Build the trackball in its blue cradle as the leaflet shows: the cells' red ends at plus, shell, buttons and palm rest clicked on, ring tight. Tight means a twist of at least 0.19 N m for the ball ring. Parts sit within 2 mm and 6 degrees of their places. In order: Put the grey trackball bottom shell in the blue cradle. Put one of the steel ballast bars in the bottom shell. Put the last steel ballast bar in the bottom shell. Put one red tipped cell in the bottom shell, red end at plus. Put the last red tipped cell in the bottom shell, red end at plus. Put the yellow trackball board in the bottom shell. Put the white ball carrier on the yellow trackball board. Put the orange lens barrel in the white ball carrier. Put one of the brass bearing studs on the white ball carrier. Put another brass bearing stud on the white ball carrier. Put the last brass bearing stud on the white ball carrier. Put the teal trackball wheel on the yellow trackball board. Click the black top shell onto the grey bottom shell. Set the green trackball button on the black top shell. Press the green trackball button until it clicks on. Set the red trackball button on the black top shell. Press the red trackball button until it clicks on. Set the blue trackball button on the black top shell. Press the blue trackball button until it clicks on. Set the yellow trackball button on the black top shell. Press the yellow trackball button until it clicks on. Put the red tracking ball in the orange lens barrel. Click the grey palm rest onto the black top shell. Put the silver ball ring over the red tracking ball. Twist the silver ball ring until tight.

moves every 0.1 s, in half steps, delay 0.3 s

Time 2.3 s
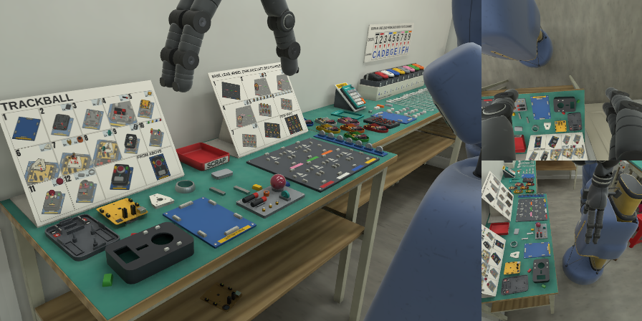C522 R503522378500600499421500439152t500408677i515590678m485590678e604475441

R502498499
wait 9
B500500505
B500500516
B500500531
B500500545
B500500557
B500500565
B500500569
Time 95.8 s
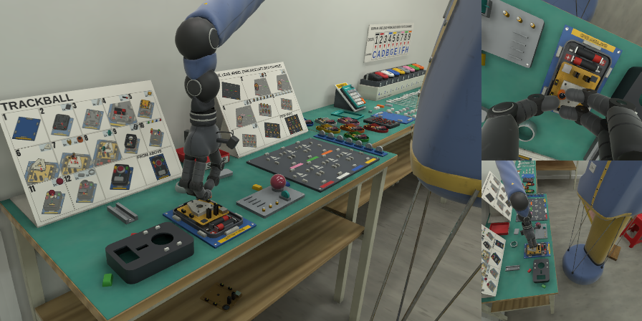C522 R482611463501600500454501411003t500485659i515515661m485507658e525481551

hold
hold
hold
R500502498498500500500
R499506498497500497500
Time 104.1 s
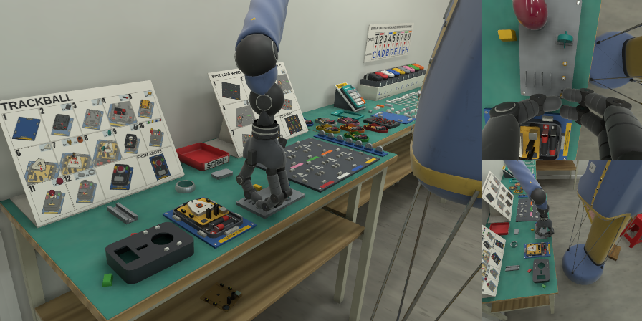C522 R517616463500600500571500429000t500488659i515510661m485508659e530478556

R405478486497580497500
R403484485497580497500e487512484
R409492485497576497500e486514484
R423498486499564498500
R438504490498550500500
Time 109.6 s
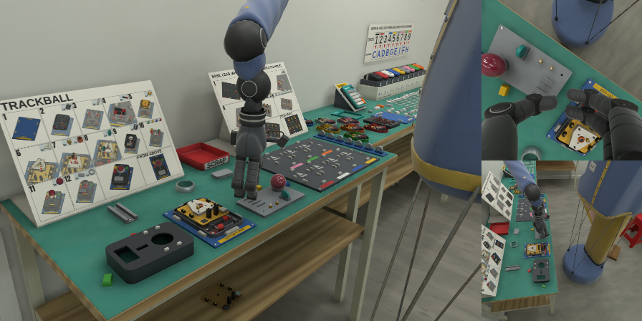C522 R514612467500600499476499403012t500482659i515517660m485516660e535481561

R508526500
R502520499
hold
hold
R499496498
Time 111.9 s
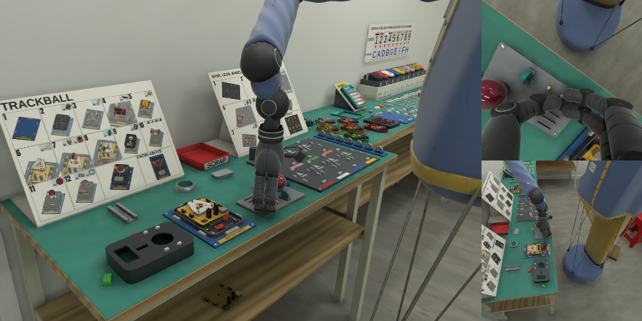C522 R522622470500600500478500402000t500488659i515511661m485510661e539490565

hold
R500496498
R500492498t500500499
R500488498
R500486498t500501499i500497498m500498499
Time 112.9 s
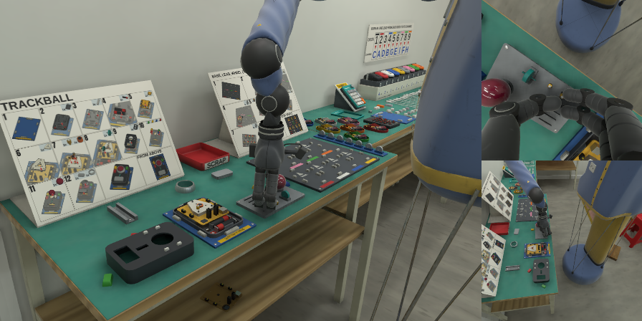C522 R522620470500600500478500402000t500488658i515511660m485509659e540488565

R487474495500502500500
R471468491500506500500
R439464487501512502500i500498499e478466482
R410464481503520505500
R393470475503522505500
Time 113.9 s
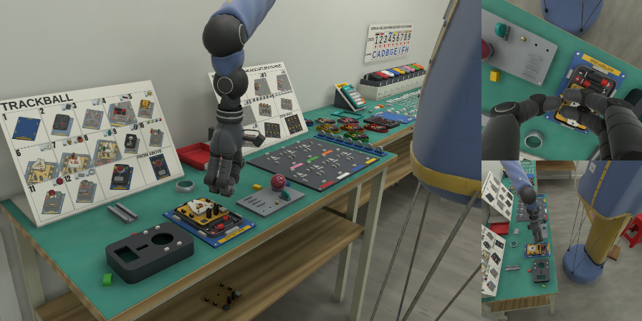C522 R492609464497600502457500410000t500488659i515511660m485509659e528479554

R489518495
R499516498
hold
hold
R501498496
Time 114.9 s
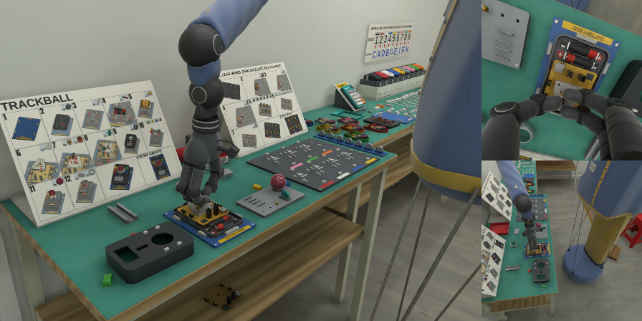C522 R482614462495600503451500413000t500488659i515511660m485509659e524483550

R500504498
R502502499500500498500
R503502497
R501504496
R500506498
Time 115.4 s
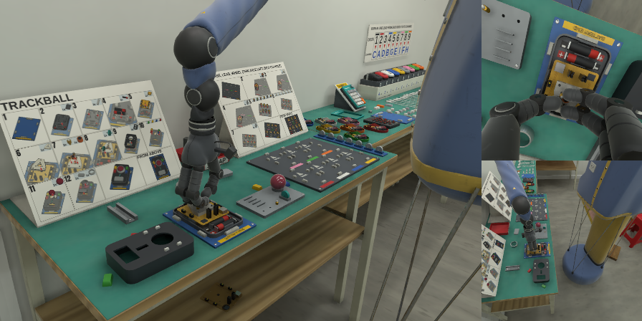C522 R482616462499600502451501413000t500488659i515511660m485509659e524484549

hold
hold
hold
hold
hold
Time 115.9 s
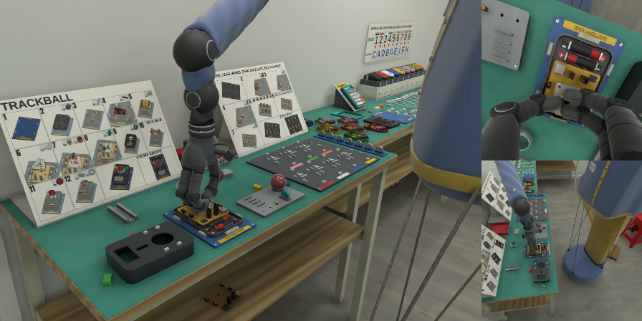C522 R482617462499600502451501413000t500488659i515511660m485509659e524485549

Rt500501500i500499500
Rt500499500i500501500m500501500
Rt500497500i500502500m500503500
Rt500496500i500504500m500504500
Rm500505500
Rm500504501
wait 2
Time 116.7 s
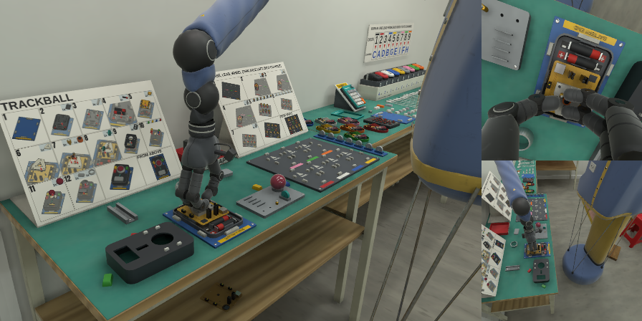C522 R482617462499600502451501413004t500485659i515513660m485511659e524485549

hold
R501494496
R501480496
R504464499500498500500t500498500i500502500m500502500
R526462505500490500500
R553468511500478500500
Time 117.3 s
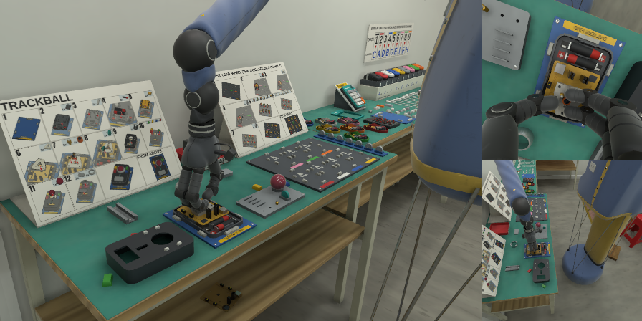C522 R482617462499600502451501413008t500484659i515515660m485515660e524485549

R584482519500466500500e537476540
R609494526499456498500e544484544
R619506528499452496500
R619516528499452498500
R605524525499456498500
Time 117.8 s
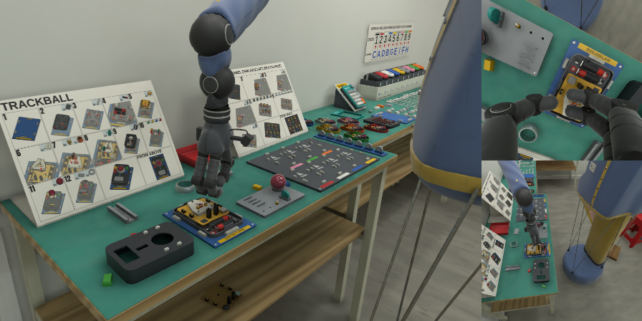C522 R493609465499600502465501406012t500482659i515517660m485517660e529478555

R588526520500464498500e539522535
R559526513500476498500e525518523
R532526504500486498500
R514526502
R504524499
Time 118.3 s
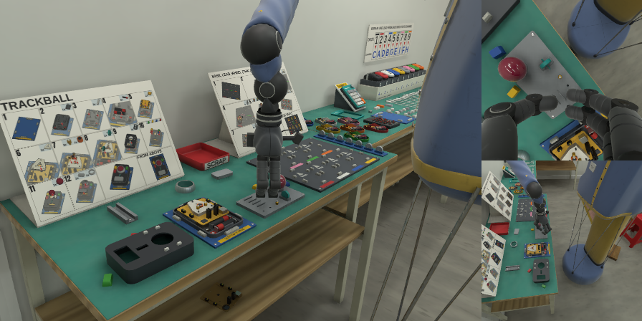C522 R523614473499600500507500400012t500482659i515517660m485517660e542481567

R500514498
hold
hold
hold
hold
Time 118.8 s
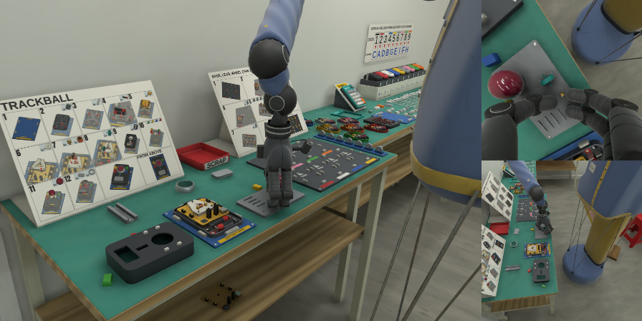C522 R527621474500600500513500401012t500482659i515517660m485517660e543487568

R500502498
R500504498
R501504496
R501502496
R500502498
R500500498t500505500i500496500m500496500
Rt500506500i500495500m500495500
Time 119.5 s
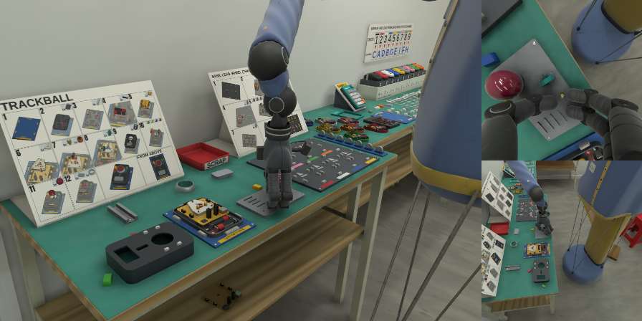C522 R527622474500600500513500401012t500482659i515517660m485517660e543488568

Ri500495500m500495500
Rt500504500i500495500m500495500
Rt500503500i500495500m500495500
Rt500499500i500499500m500500499
Rt500500498i500498498m500500499
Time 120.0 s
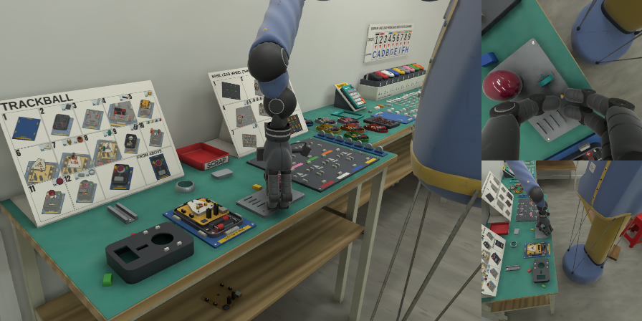C522 R527622474500600500513500401002t500487659i515512660m485512660e543488568

hold
Rt500503499i500498499m500499500
hold
hold
Rt500502499
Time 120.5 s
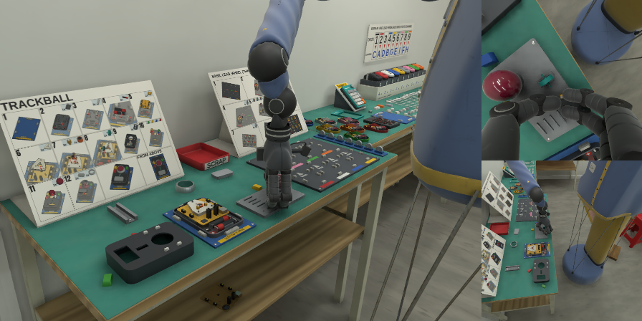C522 R527622474500600500513500401000t500487658i515511660m485510659e543488568

Ri500497498
hold
R500496498
R500492498
R500488498
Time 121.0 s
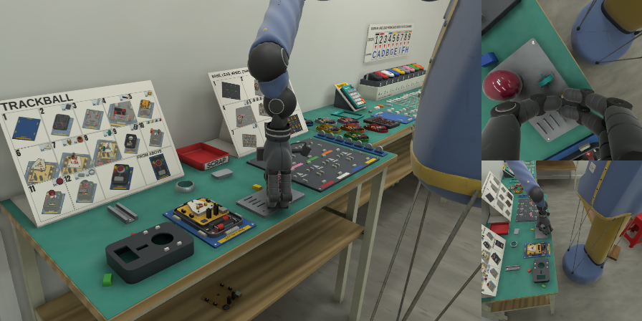C522 R527622474500600500513500401000t500488659i515511661m485509659e543488568

R501486496
hold
hold
hold
R500490498
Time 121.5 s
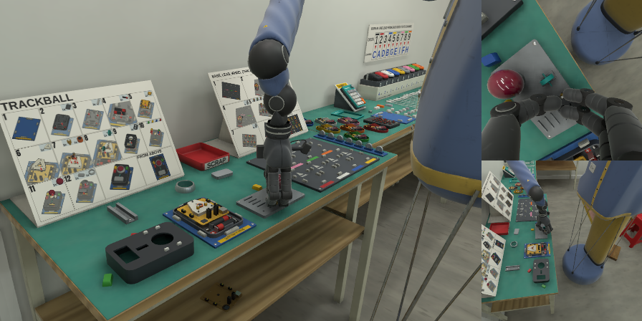C522 R527620474500600500513500401000t500488659i515511661m485509659e543487568

R500482498
R493476496500506500500
R479474495500516500500
R459472490502534500500e485476488
R440472485502548500500e474476479
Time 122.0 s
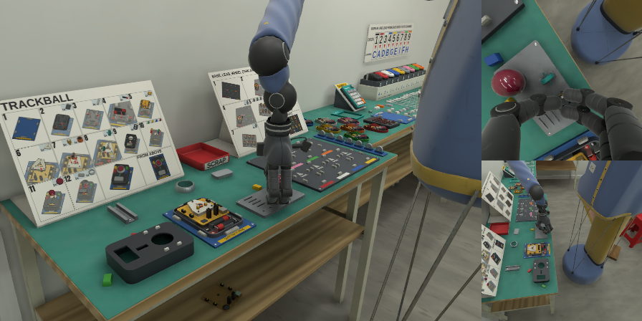C522 R527619474500600500513500401000t500488659i515511661m485509659e543485568

R418474481502562500500e470484474
R406476480504572501500
R402482479503578503500
R400486479503578505500
R406490480503574505500
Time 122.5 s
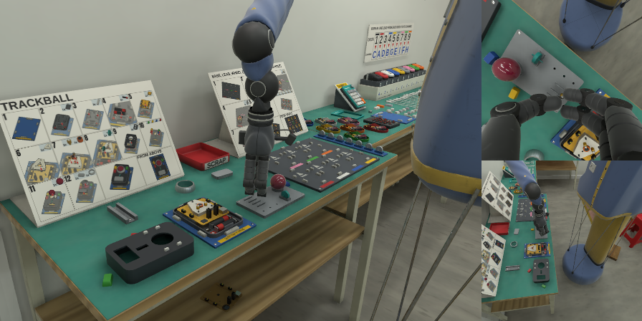C522 R513612471500600501476501403000t500488659i515511661m485509659e538479564

R416496482503568505500
R432502485503556503500e471508470
R446506486501544504500e477506476
R463512491501530504500
R481516495501516502500
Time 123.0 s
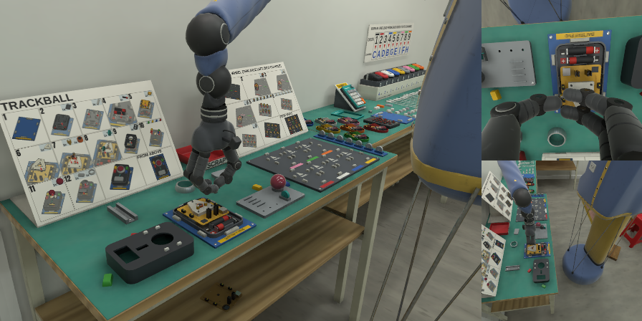C522 R487609466500600504418502442000t500488659i515511661m485509659e528482554

R493516496
R499512498
R500506498500500502500
hold
hold
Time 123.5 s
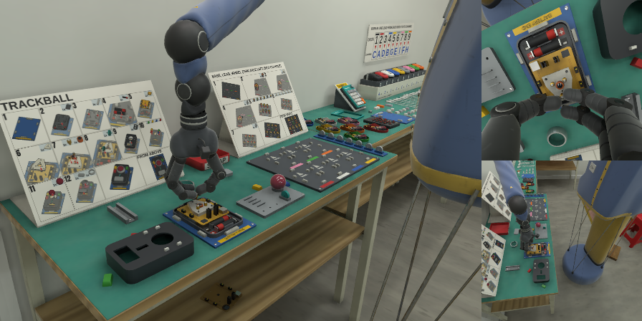C522 R478613464499600505407501464000t500488659i515511661m485509659e523485548

R500502498496500499500
R500504500492500498500
R500506500
R500504498
R501502496
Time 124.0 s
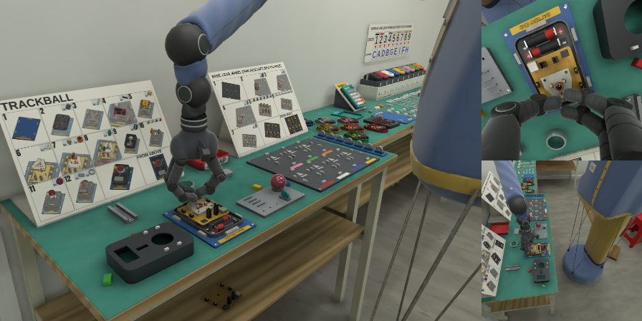C522 R478614464499600503407500464000t500488659i515511661m485509659e524486549

R501502496
R503504497
R502506499
hold
hold
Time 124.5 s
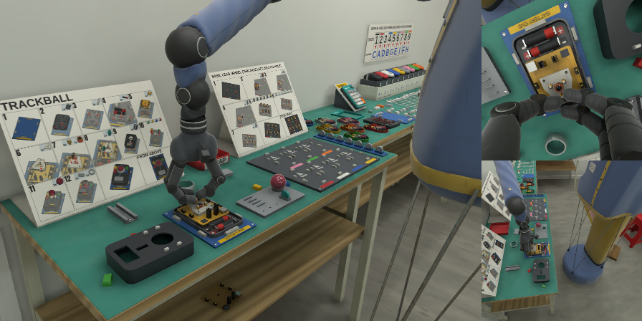C522 R478616465500600501407500464000t500488659i515511661m485509659e525488551

hold
R501498496
hold
R501498496
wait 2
Rt500501499
Rt500501500i500499500
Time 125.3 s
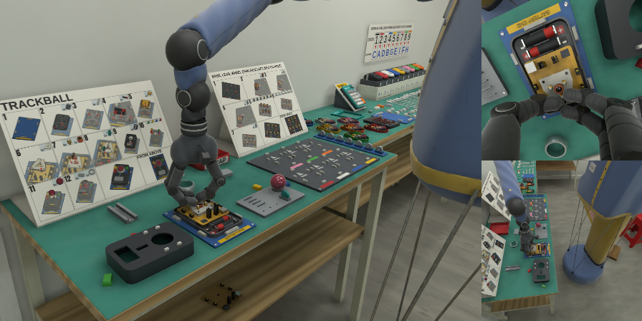C522 R478617464500600501407500464000t500488659i515511661m485509659e525489551

Rt500499500i500501500m500501500
Rt500498500i500503500m500503500
Rt500496500i500504500m500504500
Rt500496500m500505501
hold
Ri500501499
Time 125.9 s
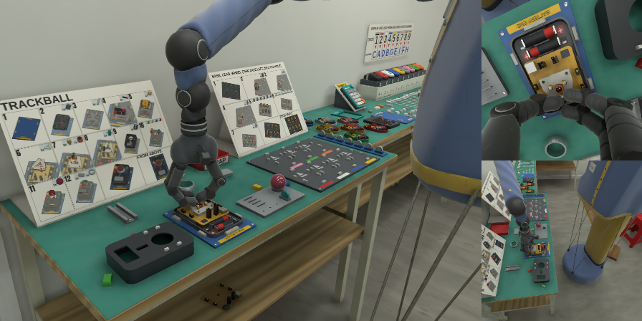C522 R478617464500600501407500464001t500487659i515512661m485510659e525489551

hold
R500496498
R500494498
R500480498
R505466497500498500500t500496500i500504500m500504500
R516464500500486500500t500491500i500509500m500510500
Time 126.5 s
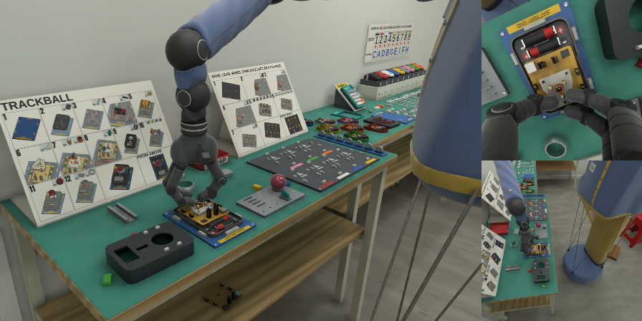C522 R478617464500600501407500464009t500484659i515515660m485515660e525488551

R531470506500470500500e514470518
R551478511500448498500e520470526
R568484517500430498500m500502500e529476530
R580490518500420498500e534476536
R584494519499416498500e538484537
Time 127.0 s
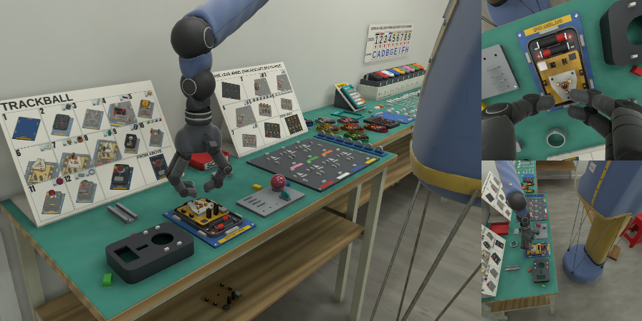C522 R481610465499600501411500454023t500476659i515522660m485522660e527483553

R581496521499414498500e537482534
R586506520500414498500
R583504521500414498500
R586508520500414498500e539498533
R581508521500416498500e539496533
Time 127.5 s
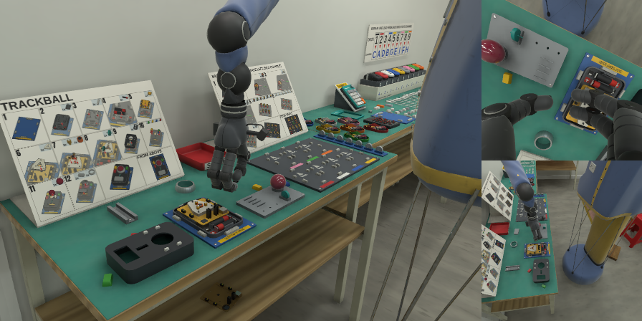C522 R504608472500600500475500403027t500474659i515524660m485524660e538476564

R577510520500420498500e541506533
R566512515500432498500e538512530
R555518512500446498500e529516522
R537516508500462500500e520514520
R522516504500478500500
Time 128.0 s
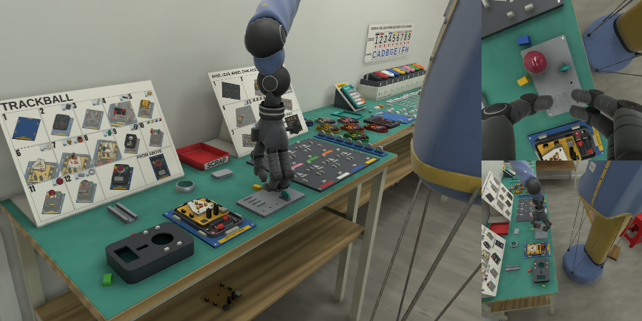C522 R525611477500600501546501411027t500474659i515524660m485524660e546476570

R508508500500490498500
hold
hold
hold
hold
